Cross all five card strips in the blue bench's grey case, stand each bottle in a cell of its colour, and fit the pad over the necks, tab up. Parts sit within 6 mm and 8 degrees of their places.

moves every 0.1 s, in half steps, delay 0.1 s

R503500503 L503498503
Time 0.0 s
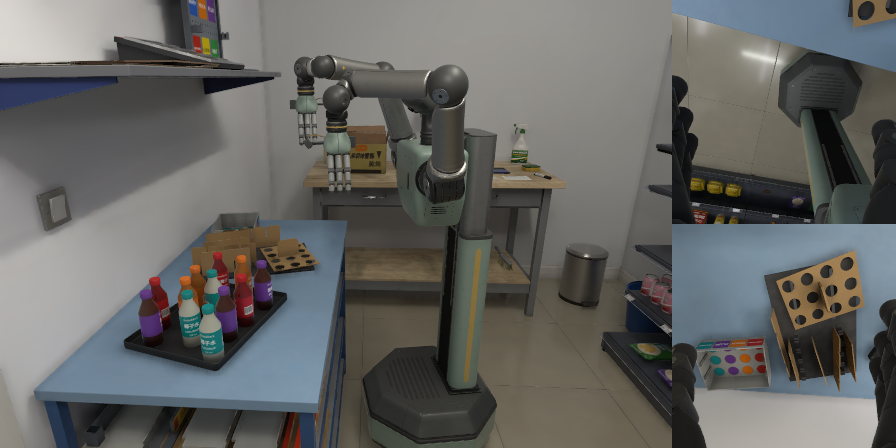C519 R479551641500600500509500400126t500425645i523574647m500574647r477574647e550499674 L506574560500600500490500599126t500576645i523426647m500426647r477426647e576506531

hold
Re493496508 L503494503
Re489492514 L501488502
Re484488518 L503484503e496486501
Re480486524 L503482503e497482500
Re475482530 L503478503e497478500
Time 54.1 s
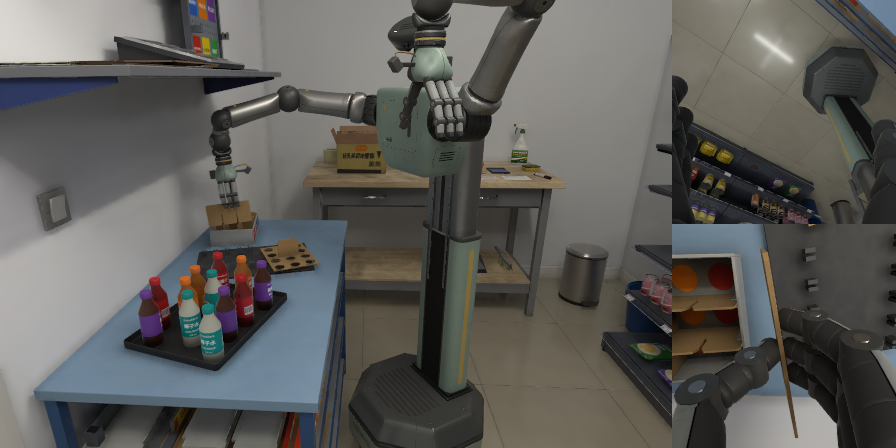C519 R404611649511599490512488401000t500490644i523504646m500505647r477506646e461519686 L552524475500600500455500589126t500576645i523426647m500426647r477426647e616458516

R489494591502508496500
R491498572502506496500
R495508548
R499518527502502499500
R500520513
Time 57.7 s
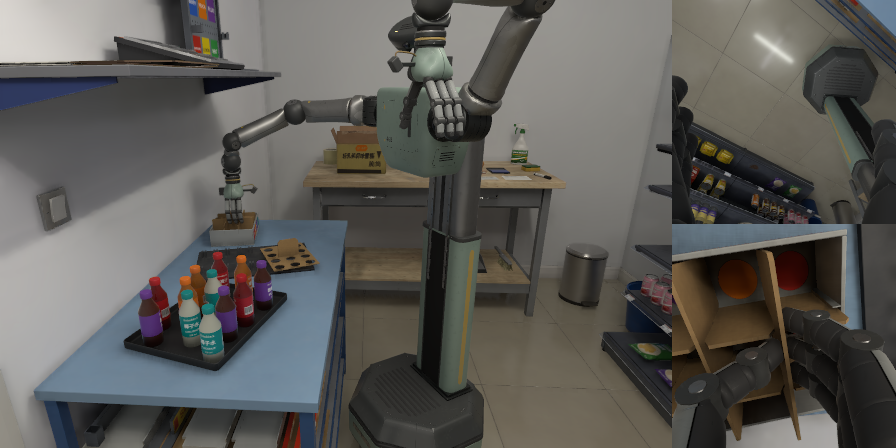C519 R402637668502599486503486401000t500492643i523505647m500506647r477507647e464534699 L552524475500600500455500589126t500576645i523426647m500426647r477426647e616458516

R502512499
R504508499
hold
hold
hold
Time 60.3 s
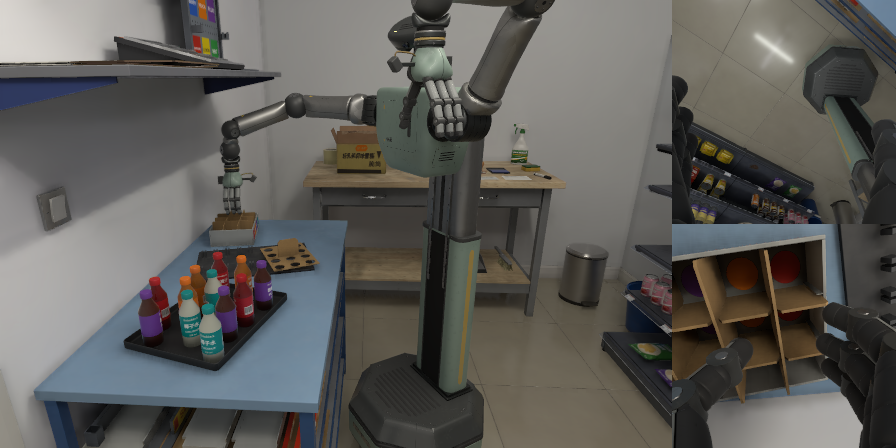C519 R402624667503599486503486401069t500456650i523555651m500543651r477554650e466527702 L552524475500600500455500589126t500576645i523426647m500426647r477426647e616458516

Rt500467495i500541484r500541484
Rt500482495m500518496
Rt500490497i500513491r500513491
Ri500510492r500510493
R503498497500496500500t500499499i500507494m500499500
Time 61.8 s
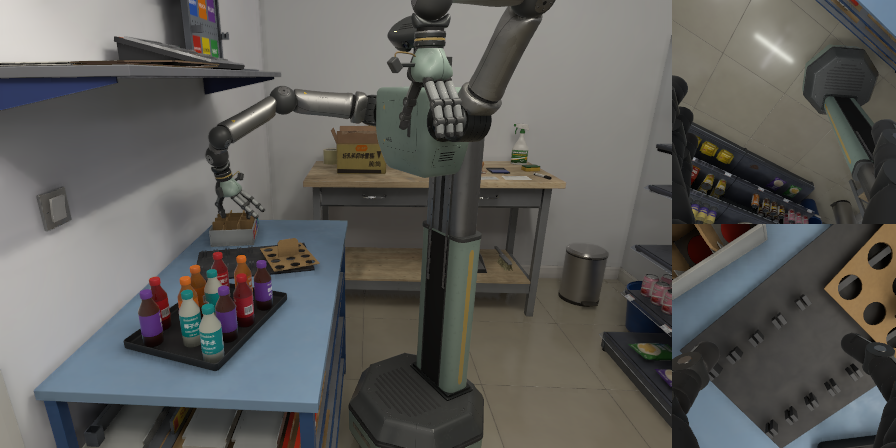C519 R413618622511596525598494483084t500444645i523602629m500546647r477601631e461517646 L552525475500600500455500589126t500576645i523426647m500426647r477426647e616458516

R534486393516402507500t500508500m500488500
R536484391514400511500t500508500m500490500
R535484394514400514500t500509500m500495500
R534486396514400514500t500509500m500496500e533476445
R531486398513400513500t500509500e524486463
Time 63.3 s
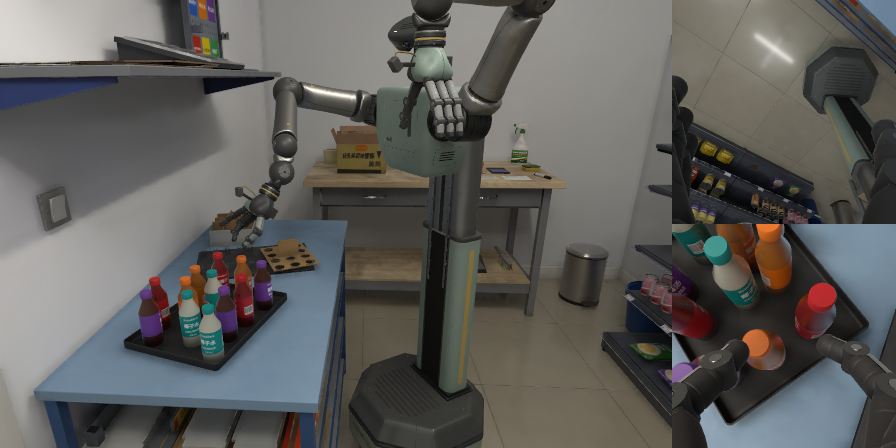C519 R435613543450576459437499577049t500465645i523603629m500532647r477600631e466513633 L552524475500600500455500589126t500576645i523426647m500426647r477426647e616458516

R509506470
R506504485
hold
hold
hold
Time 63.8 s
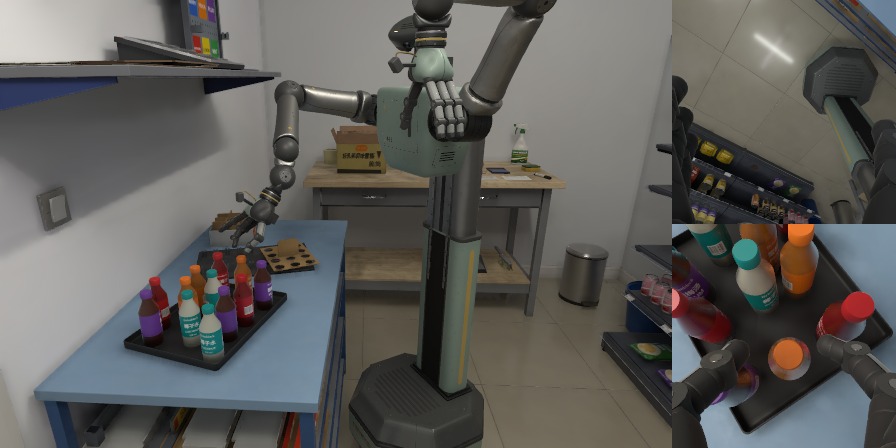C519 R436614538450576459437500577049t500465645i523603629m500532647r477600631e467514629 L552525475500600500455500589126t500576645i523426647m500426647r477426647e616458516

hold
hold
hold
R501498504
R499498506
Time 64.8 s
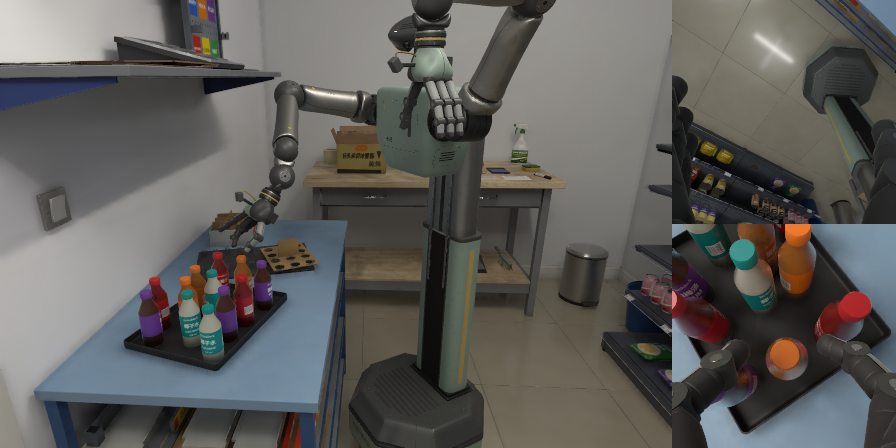C519 R436615538450576459437500577049t500466645i523603629m500532647r477600631e467515629 L552525475500600500455500589126t500576645i523426647m500426647r477426647e616458516

R504536505m500495500
R501534504t500505500m500495500e495536497
R501522502t500505500m500495500e494534502
R503514503t500505500m500495500e495526504
R503506503t500505500m500495500e497518503
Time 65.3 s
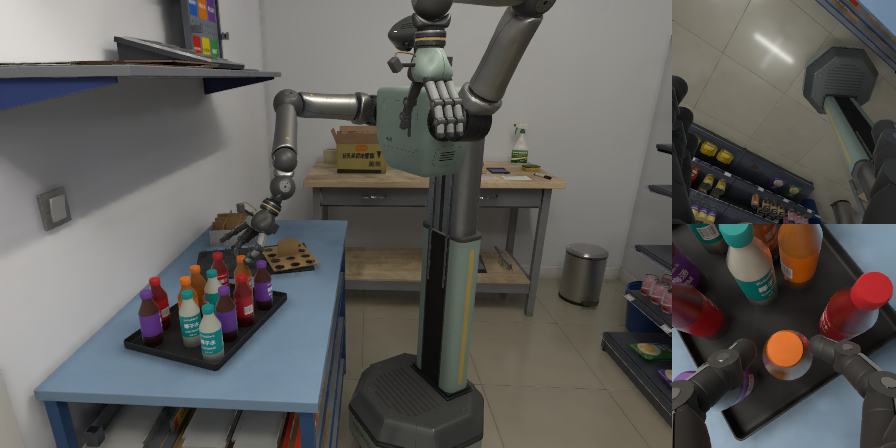C519 R436623538451576458436501577035t500472645i523603629m500524647r477600632e465522630 L552525475500600500455500589126t500576645i523426647m500426647r477426647e616458516

Rt500505500m500495500e498510501
Rt500505500m500495500
Rt500505500m500499500
Rt500505500m500501500
Rt500505500
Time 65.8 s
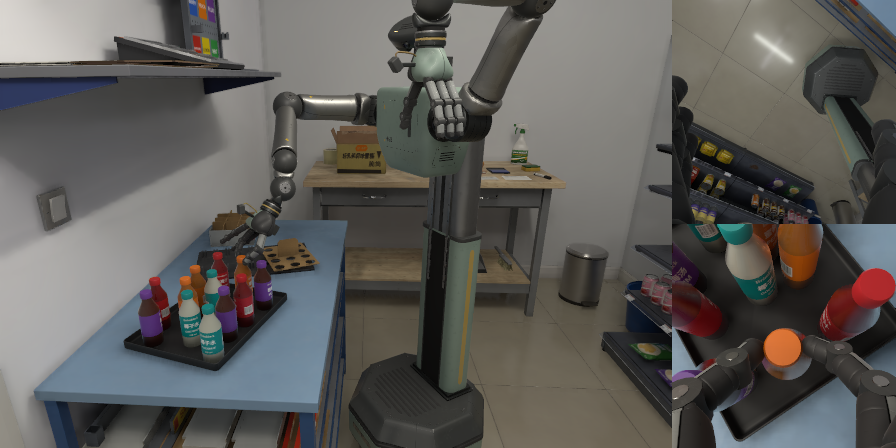C519 R436623538451576458436501577025t500478645i523603629m500521647r477600632e465523630 L552525475500600500455500589126t500576645i523426647m500426647r477426647e616458516

Rt500501500m500498499
R501498504t500505498i500497502m500488496r500502498
Rt500511495i500494505m500478492r500499501
Rt500516493i500494505m500473489r500495504
Ri500494505r500493505
Rt500517494i500494505m500476490r500493505
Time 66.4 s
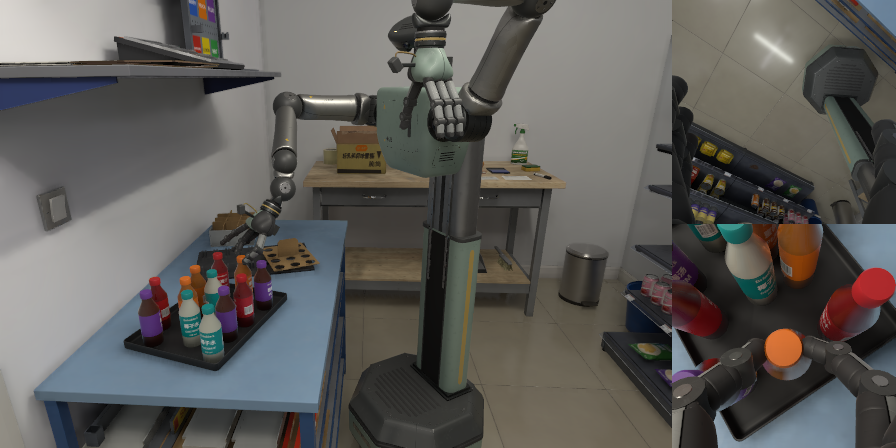C519 R436623538451576458436501577021t500480644i523598633m500518646r477597634e465523630 L552525475500600500455500589126t500576645i523426647m500426647r477426647e616458516

R503494503i500494505r500493505
R501486504i500493504r500493504
R500468503i500493504r500493504
R500444503t500516493i500494504
R503410503i500493504r500494503
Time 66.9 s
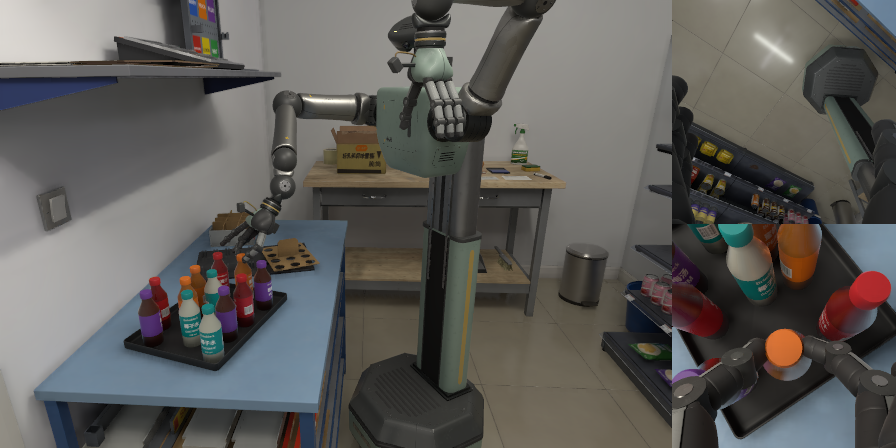C519 R436619538451576458436501577020t500481645i523588640m500519646r477586641e465519632 L552525475500600500455500589126t500576645i523426647m500426647r477426647e616458516

R503384503
R503374503r500495503
R502382506i500496502m500475489r500496502
R495404517501502502500i500496502e511446520
R488432533501506502500e507458525
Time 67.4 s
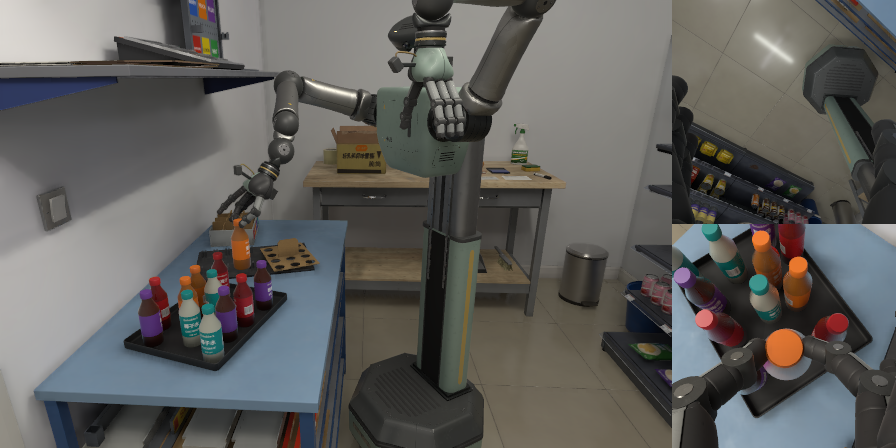C519 R436590539451576458436501577020t500481644i523582644m500519646r477580645e467502638 L552525475500600500455500589126t500576645i523426647m500426647r477426647e616458516

R479464560500510500500e497476544
R469484586498514501500e488488561
R461498608498518501500e485494571
R459504618500522500500e489496576
R459510621500522500500
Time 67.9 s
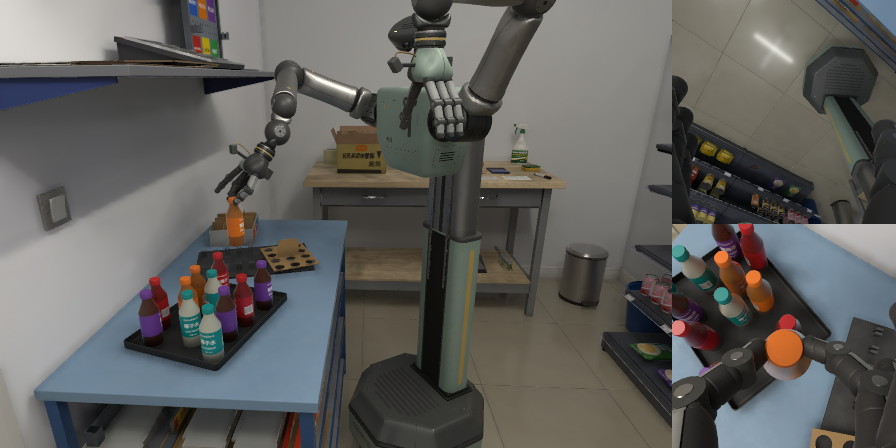C519 R428584560445576465446500584020t500481644i523579645m500519646r477578645e464498656 L552524475500600500455500589126t500576645i523426647m500426647r477426647e616458516

R459508618500522500500
R459508618500522500500
R458510616500520500500
R456512620501522502500e506510577
R457510622501522502500e509514578
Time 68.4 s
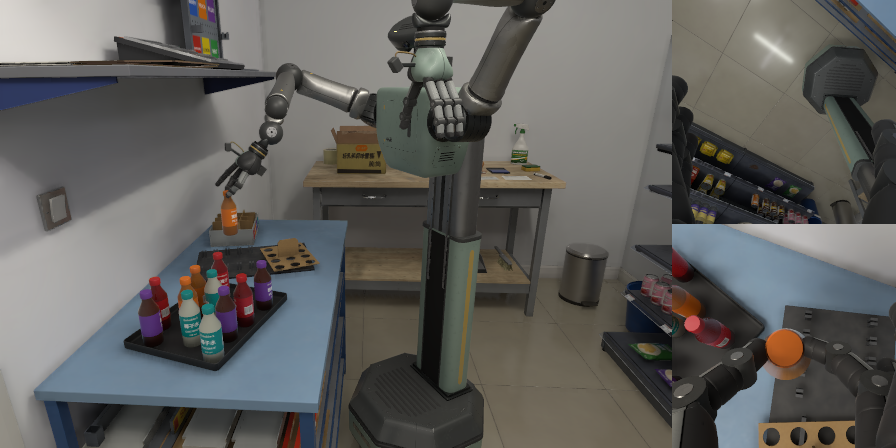C519 R415587592439576477465501594020t500481644i523579645m500519646r477578645e464500679 L552525475500600500455500589126t500576645i523426647m500426647r477426647e616458516

R460508620500522500500e508536586
R459510618502520499500
R457510619502522499500
R458508616500522500500e519540572
R459508615501520502500
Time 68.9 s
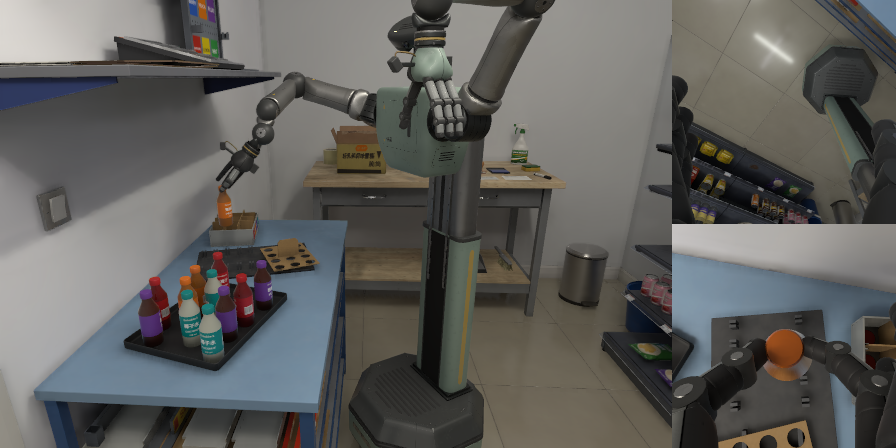C519 R403591625436576490485500599020t500481644i523579645m500519646r477578645e468510702 L552524475500600500455500589126t500576645i523426647m500426647r477426647e616458516

R459510618501522502500
R459508615498522501500
R461510611500520500500
R465508600501518502500
R469506586501516502500
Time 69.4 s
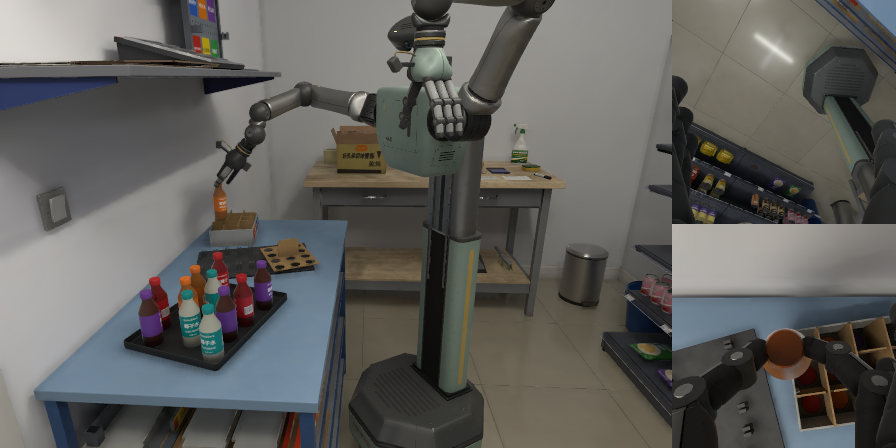C519 R391595658435576503504500600020t500481644i523579645m500519646r477578645e476518717 L552524475500600500455500589126t500576645i523426647m500426647r477426647e616458515

R476504569500514500500
R485504551500512500500
R491512530
R498520517
R502512506
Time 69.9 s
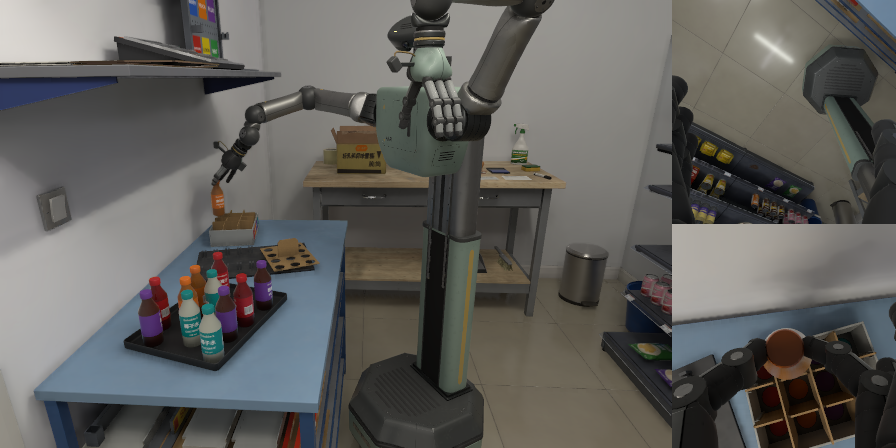C519 R385599673436576509514500599020t500481644i523579645m500519646r477578645e478521720 L552524475500600500455500589126t500576645i523426647m500426647r477426647e616458515

hold
hold
hold
hold
hold
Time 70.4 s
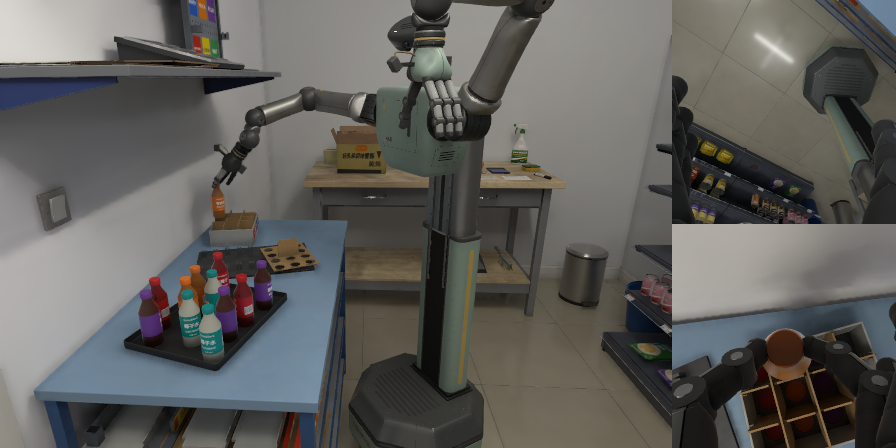C519 R385600673436576509514500599020t500481644i523579645m500519646r477578645e478521721 L552524475500600500455500589126t500576645i523426647m500426647r477426647e616458515

R505494496
hold
hold
hold
R506504495
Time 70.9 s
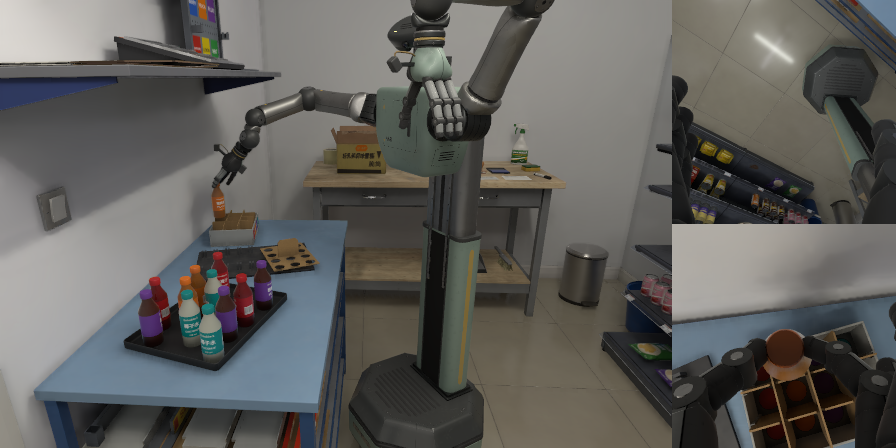C519 R385600673436576509514500599020t500481644i523579645m500519646r477578645e478521720 L552524475500600500455500589126t500576645i523426647m500426647r477426647e616458515

R507512492
R505522493
R503530497
R503546500
R502560499
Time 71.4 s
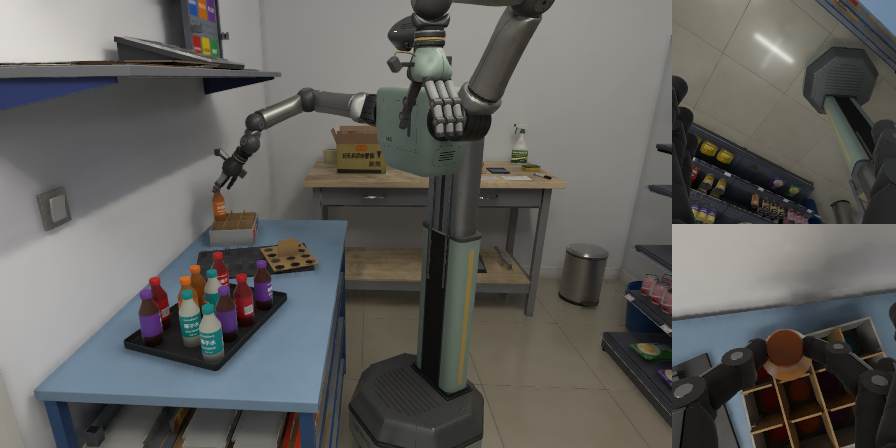C519 R385607672436576509514500599020t500481644i523579645m500519646r477578645e476523719 L552524475500600500455500589126t500576645i523426647m500426647r477426647e616458515

R503566497e490532488
R502560496e488536489
R503546500
R503526497
R504508499
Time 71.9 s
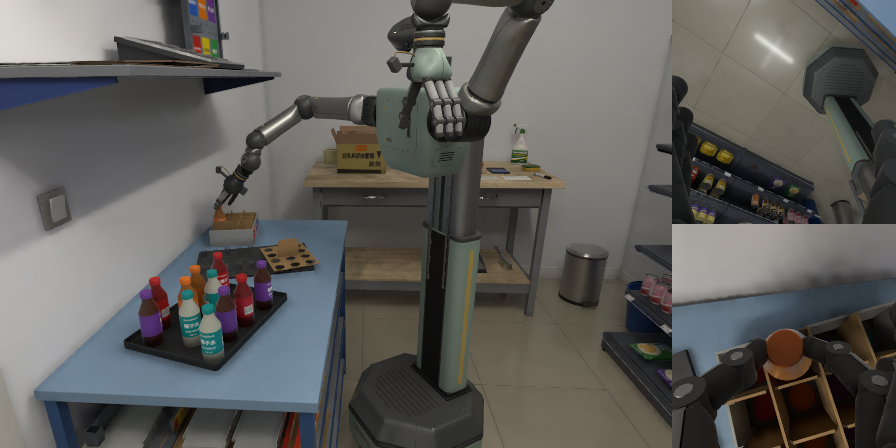C519 R385623672436576510514499599020t500481644i523579645m500519646r477578645e474530716 L551524475500600500455500589126t500576645i523426647m500426647r477426647e616458516

hold
hold
hold
Rt500512496i500499500m500481493
R502498499t500504499m500493498
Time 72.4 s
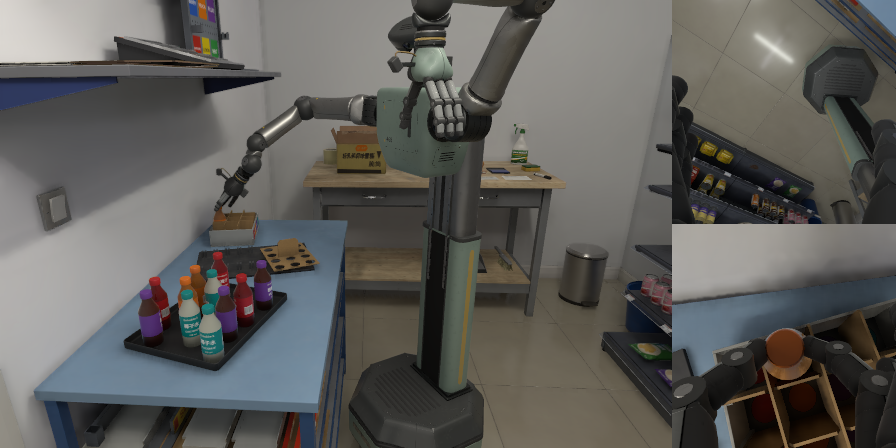C519 R385623671436576510514500599020t500481644i523579645m500519646r477578645e474530716 L552524475500600500455500589126t500576645i523426647m500426647r477426647e615458516

Rt500499500i500501500m500500501
Ri500501500m500501500
Rt500499500
R501496502t500499500m500500499
R501478502t500497499m500502499
R503456500t500492500i500508496m500506500r500508496
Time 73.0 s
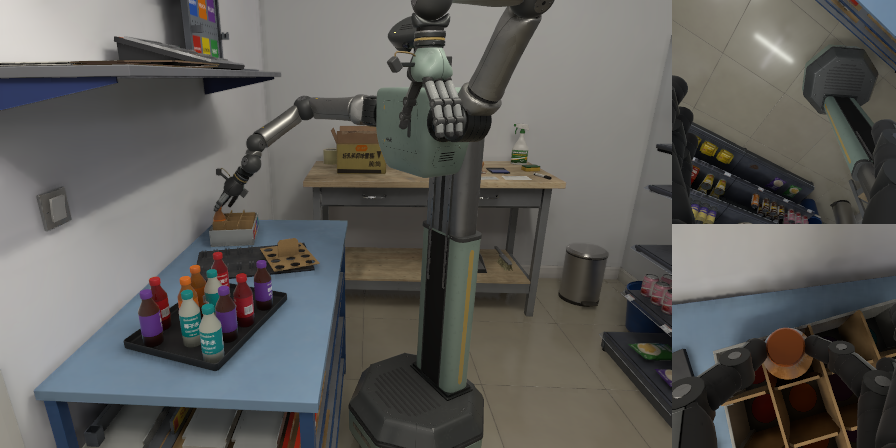C519 R385622671436576510514500599026t500479645i523579645m500522647r477578645e474530716 L552524475500600500455500589126t500576645i523426647m500426647r477426647e615458516

R505446491t500489500i500513492m500510500r500514492
R510448477500498500500t500489500i500514492m500510500r500516491
R515464449500490500500t500492500i500512492m500506500r500513491
R521484424500482500500i500512491m500503500r500511491
R526496402500480500500i500506495r500505495e474492462
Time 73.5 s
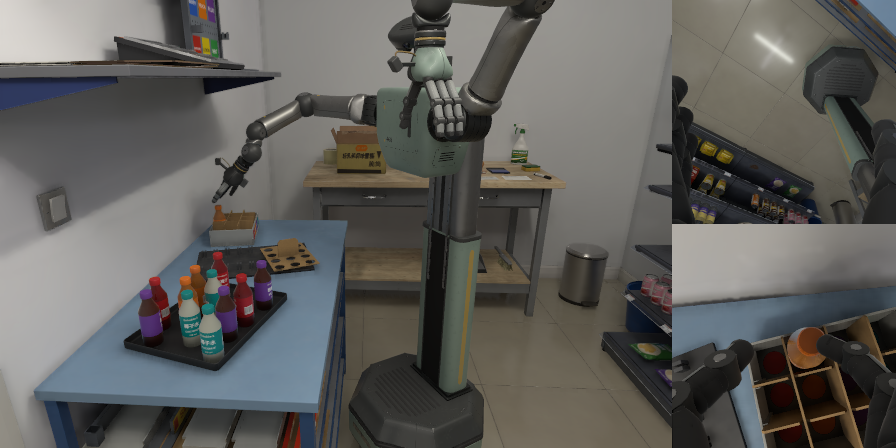C519 R388612661435576505507500600047t500467645i523596635m500532647r477595635e474527715 L552524475500600500455500589126t500576645i523426647m500426647r477426647e615458516

R531498385500478500500r500504497e466490448
R533498381500476500500i500504496e468490444
R533498381500476500500
R533498381500476500500r500504496
R534498380500476500500i500502498r500504496
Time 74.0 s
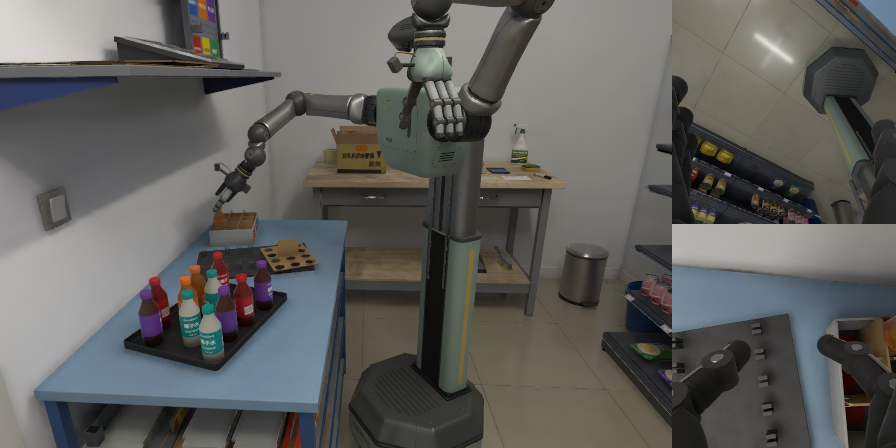C519 R396612628436576491485500599048t500466645i523598634m500532647r477599633e465525700 L552524475500600500455500589126t500576645i523426647m500426647r477426647e616458516

R533498381498476501500
R533498381498476501500r500503498
R532498384500476500500e478496422
R532498384500476500500r500504496e483492419
R531496380500476500500r500503497e486500416
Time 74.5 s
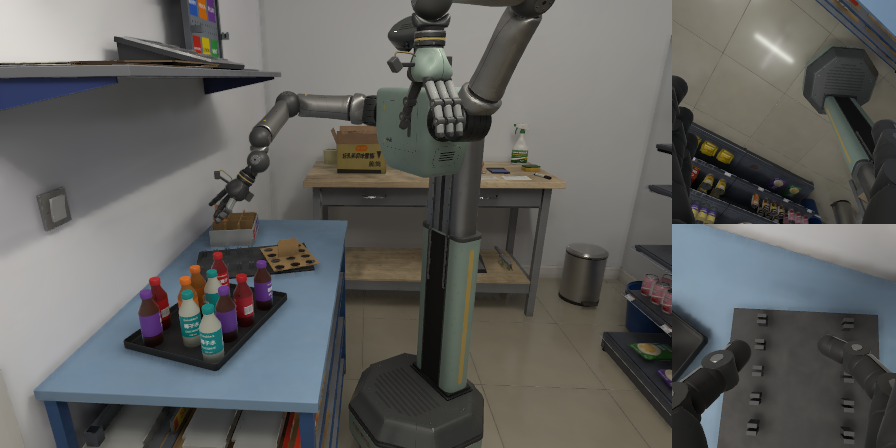C519 R405612595439576476463500593048t500466645i523596635m500532647r477600631e459524680 L552524475500600500455500589126t500576645i523426647m500426647r477426647e616458516

R533498381500476500500e492508419
R531498382499476498500e493506415
R532500384499476498500
R530496391498476501500i500504497
R527500403498478501500
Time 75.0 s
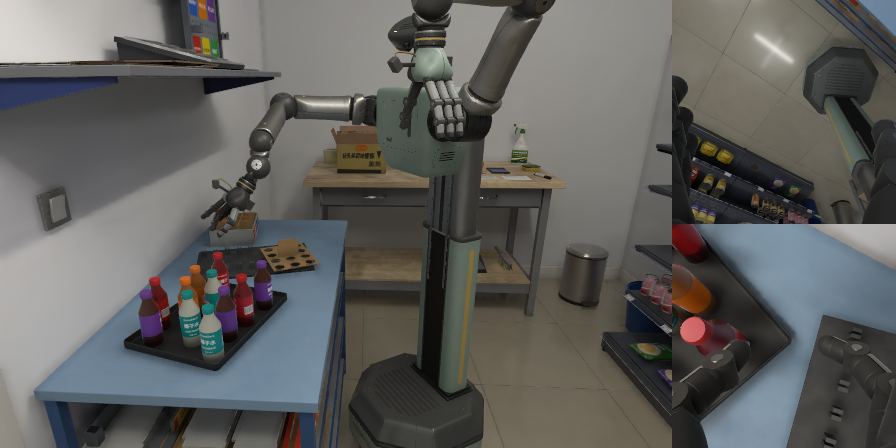C519 R413612562446576464443500582048t500466645i523596635m500532647r477602629e458525658 L552525475500600500455500589126t500576645i523426647m500426647r477426647e616458516

R523502420500484500500
R519506438i500504496
R513506456i500504496
R509506472
R504502489i500503498
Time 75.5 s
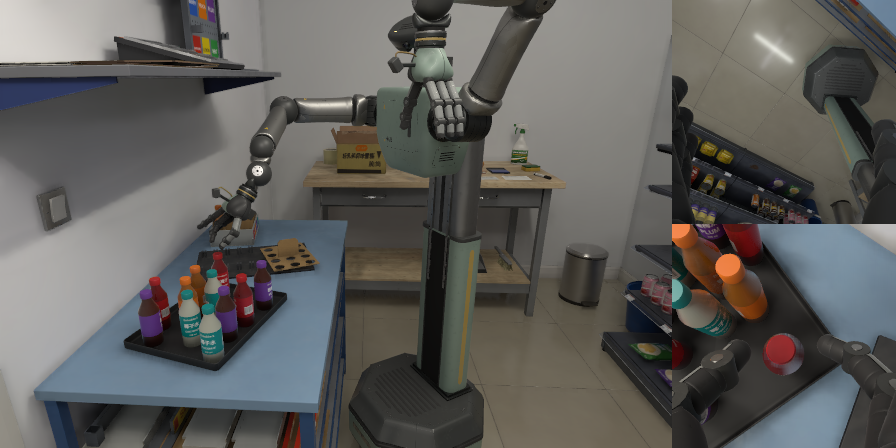C519 R417614545449576460438499578048t500466645i523599633m500532647r477602629e460528644 L552525475500600500455500589126t500576645i523426647m500426647r477426647e616458516

R503500500497500500500
R501498504i500504496
Ri500502498
hold
hold
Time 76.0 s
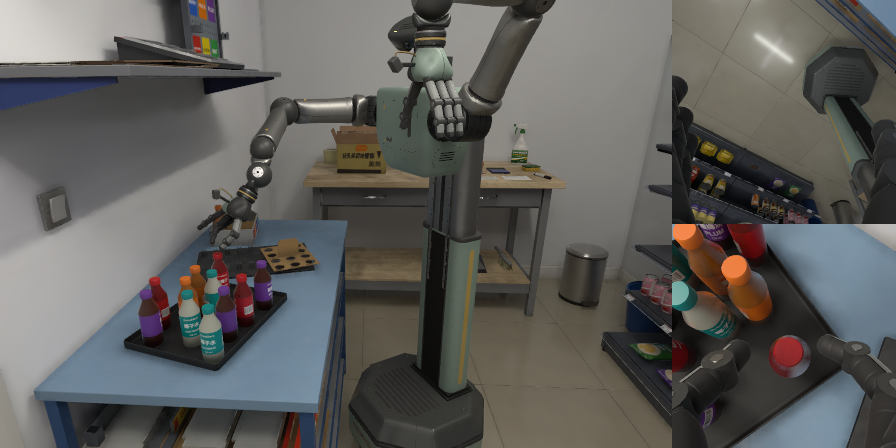C519 R418614545449576459438500578048t500466645i523602629m500532647r477602629e460528644 L552524475500600500455500589126t500576645i523426647m500426647r477426647e616458516

R501498504
R498498507
hold
hold
hold
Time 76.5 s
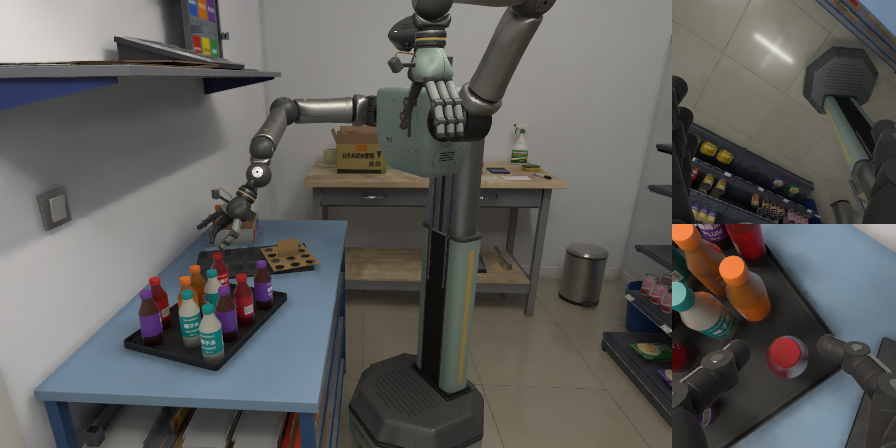C519 R417614545449576459438500578048t500466645i523602629m500532647r477602629e460528644 L552525475500600500455500589126t500576645i523426647m500426647r477426647e616458516

hold
R503514503t500502500m500497500
R503528503501500502500t500504500m500495500
R501534502m500495500
R501532502t500504500m500495500
R503526503t500504500m500495500
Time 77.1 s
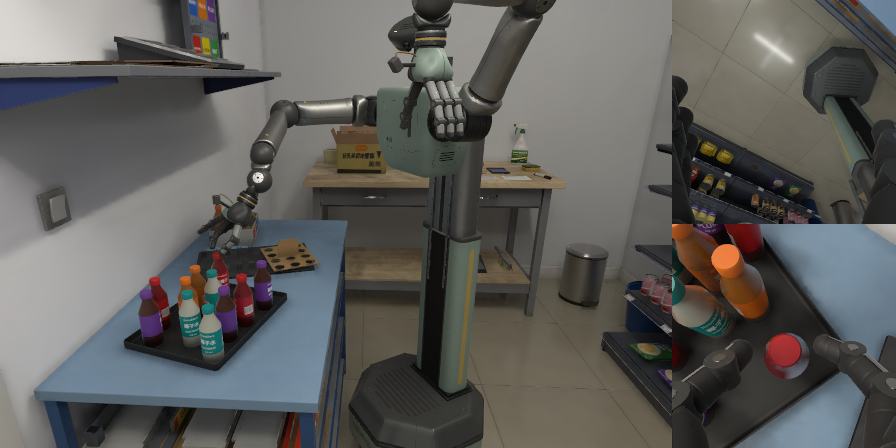C519 R417620545449576460438499578041t500469645i523602629m500528647r477602629e460532642 L552525475500600500455500589126t500576645i523426647m500426647r477426647e616458516

R501514502t500504500m500495500
R503506503t500504500m500495500
Rt500504500m500495500
Rt500504500m500495500
Rt500504500m500495500
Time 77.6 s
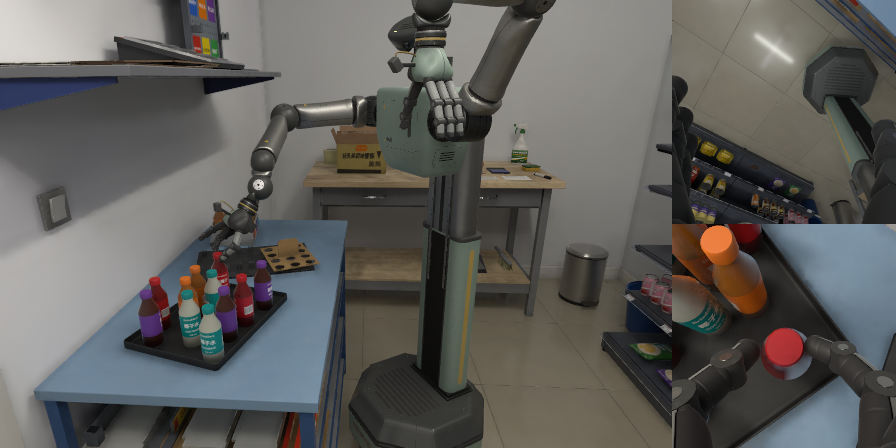C519 R417623545449576460438499578029t500475645i523602629m500521647r477602629e461534642 L552525475500600500455500589126t500576645i523426647m500426647r477426647e616458516

Rt500504501m500499500
Rt500504501m500501500
Rt500504500
Rt500505498i500499501m500490497r500499501
Rt500511495i500494505m500479492r500495504
Rt500515493m500472488r500494505
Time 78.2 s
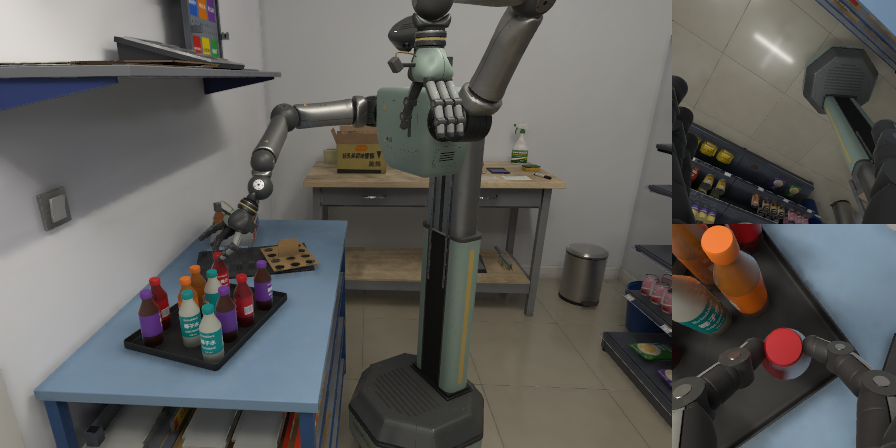C519 R417623545449576460438499578023t500479645i523602630m500519647r477602629e461534642 L552525475500600500455500589126t500576645i523426647m500426647r477426647e616458516

Rt500515494i500494505m500475489r500494505
Rt500516494i500494505m500475489r500494505
R503494503i500494505r500494505
R501486504i500493505r500493505
R498468504i500494504r500493504
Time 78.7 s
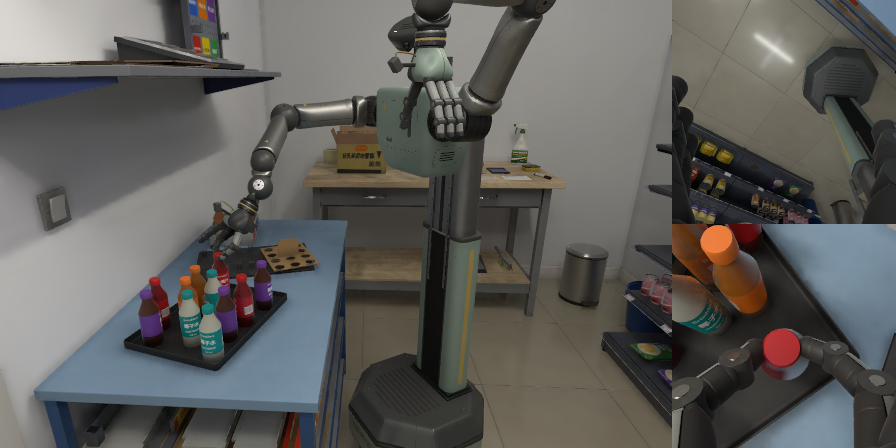C519 R418623545449576460437499578020t500479644i523593637m500517646r477593637e460533642 L552525475500600500455500589126t500576645i523426647m500426647r477426647e616458516

R498448510500502500500i500497502r500494504
R493442526500504500500i500496502r500493504
R486444547500508500500i500496502r500493504
R473460578500514500500r500495502
R463470604499520498500i500496502r500497502
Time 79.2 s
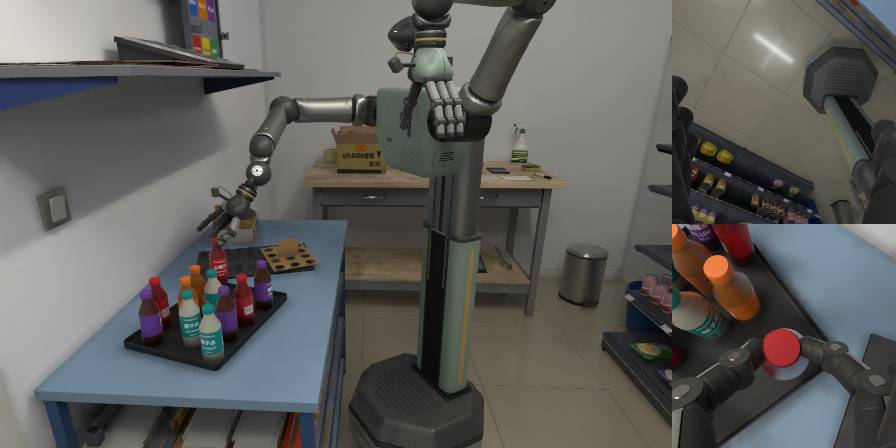C519 R415611552447576462441499581020t500479644i523586642m500517646r477583643e459525651 L552525475500600500455500589126t500576645i523426647m500426647r477426647e616458516

R457476619500522500500i500496502r500497501
R457474619500520500500i500496502r500496502
R456474620500520500500i500496502r500498501
R459474618500522500500i500497501r500498501
R461476614500522500500e511486571
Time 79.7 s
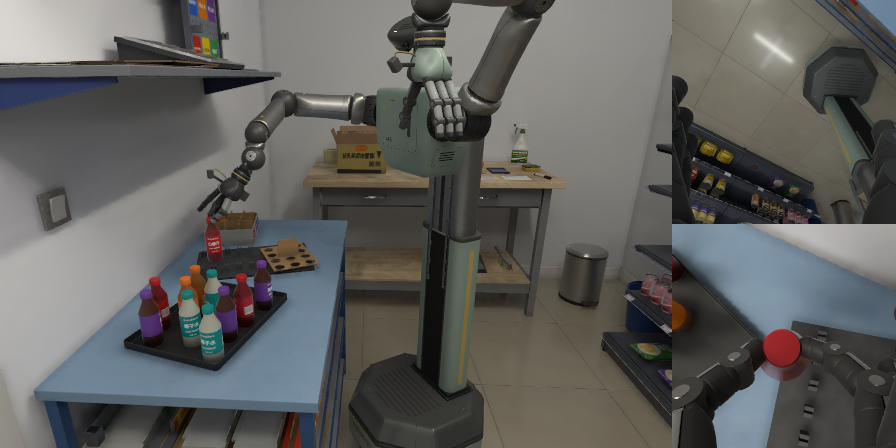C519 R402605584441576473458500591020t500479644i523581644m500517646r477579645e458522675 L552524475500600500455500589126t500576645i523426647m500426647r477426647e616458516

R463478604500518500500i500497501r500499500e511488561
R469480589500516500500e511490548
R477484567500512500500
R483488549501510502500
R491492533501506502500
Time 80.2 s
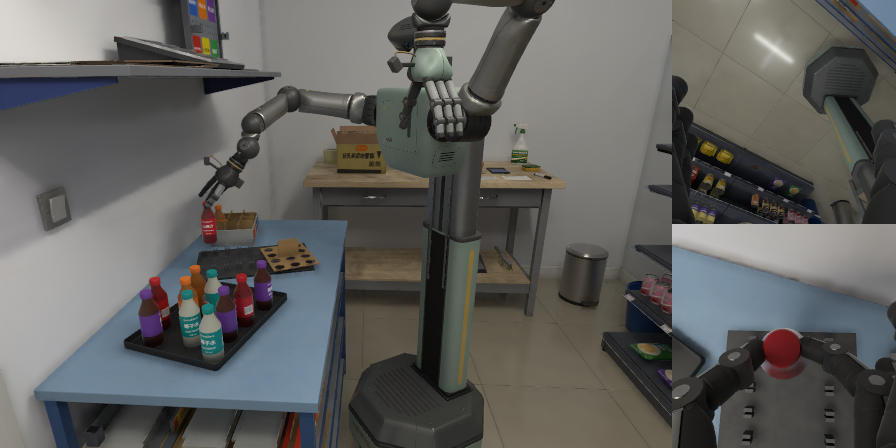C519 R393600609438576482473500596020t500479644i523578645m500517646r477578645e461519689 L552524475500600500455500589126t500576645i523426647m500426647r477426647e616458516

R497494515500504500500
hold
hold
hold
hold
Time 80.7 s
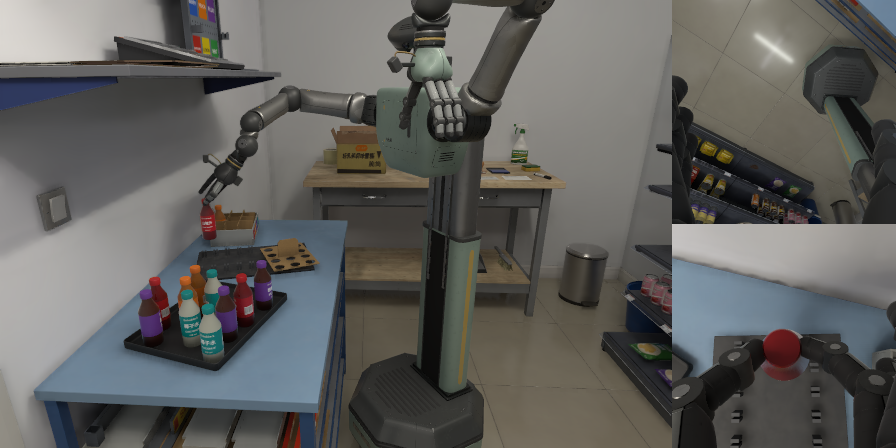C519 R392600611437576484475500597020t500479644i523578645m500517646r477578645e462519690 L552524475500600500455500589126t500576645i523426647m500426647r477426647e616458516

hold
R506496501
hold
hold
hold
